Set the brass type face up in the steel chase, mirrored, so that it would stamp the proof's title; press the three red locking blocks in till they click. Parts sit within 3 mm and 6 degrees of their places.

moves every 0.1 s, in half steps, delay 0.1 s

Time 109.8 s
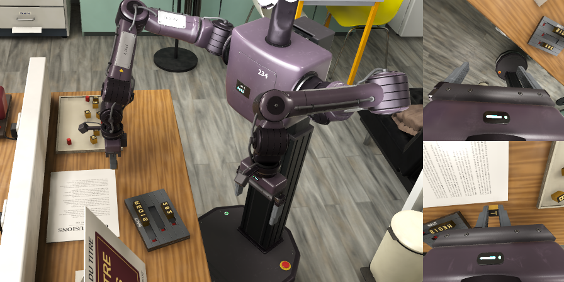C540 R450787547500600500465500594021e457685612 L549728461500600500433500575110e618654490

R557498410498412500500e536488404
R557498408498412500500
R559498408498410500500
R559498410500410500500
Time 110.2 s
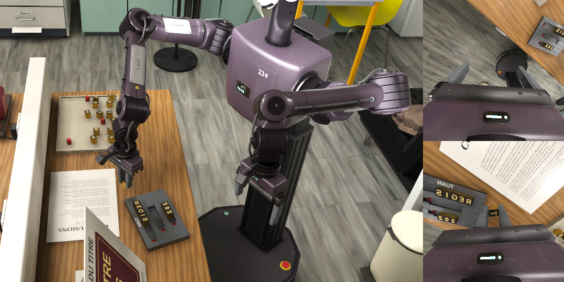C540 R462787527500600500413500550021e466683591 L549728461500600500433500575110e618654490

R557496410500412500500
R555498412498414500500e568516417
R552500420498418500500e565530427
R544502435498434500500e555536442
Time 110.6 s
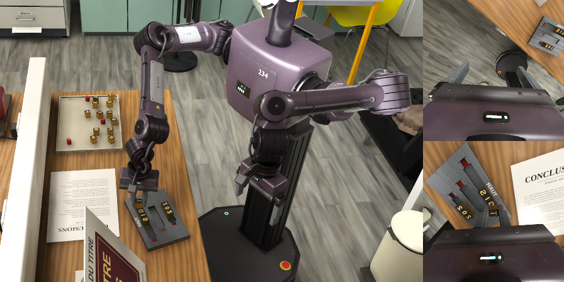C540 R473787508500600501400500493021e477684577 L549729461500600500433500575110e618654490

R529504455498454500500e543536457
R517506476498472500500e529526473
R507506493e514524486
R502506502500498500500
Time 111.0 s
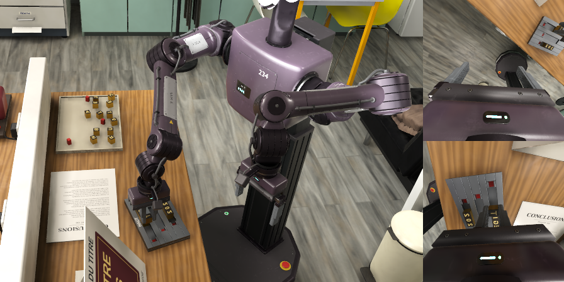C540 R481788497500600500410500456021e486691568 L549729461500600500433500575110e618654490

R499504506
R500504504
hold
R502498504
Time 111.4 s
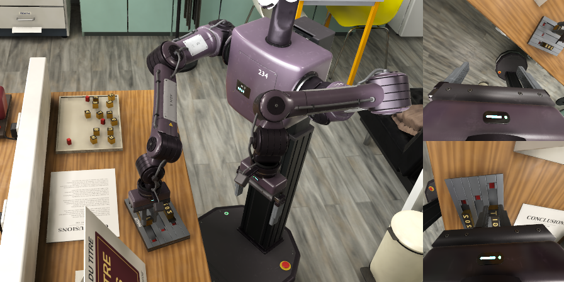C540 R481790497500600500410500456021e486692568 L549728461500600500433500575110e618654490

hold
hold
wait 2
R499498508
R497500508
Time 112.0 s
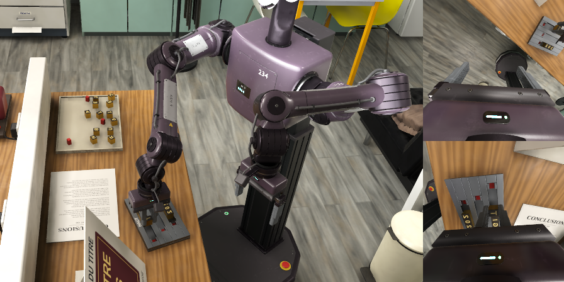C540 R481790497500600500410500456021e486692568 L549728461500600500433500575110e618654490

hold
hold
R502498504
R502504504
R504510502
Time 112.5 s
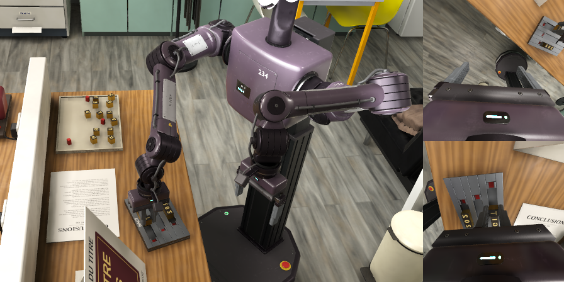C540 R480790497500600500410500456021e486692568 L549728461500600500433500575110e618654490

R502516504
R500516504
R499516506
R501516506
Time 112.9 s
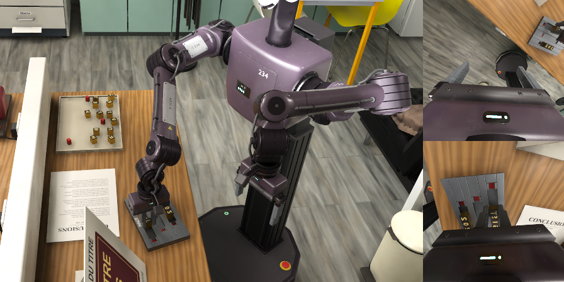C540 R480794497500600500410500456021e486695568 L549728461500600500433500575110e618654490

R499514506
R499510506
R499506506e498520498
R499502506
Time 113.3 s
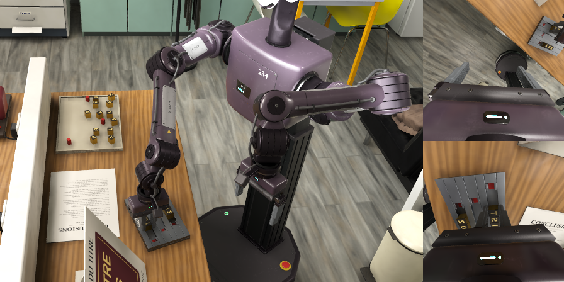C540 R480797498500600500410500456021e486696568 L549728461500600500433500575110e618654490

hold
hold
R500502504500500500512
hold
hold
